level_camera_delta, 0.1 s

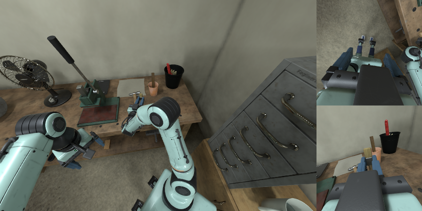R -116 519 488, 19 -3 98, 98 0 -19, 20. L -276 451 124, 0 100 0, 59 0 81, 94. Camera 684, 0 77 64, 100 0 0

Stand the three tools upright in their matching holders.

R500523500500500500480
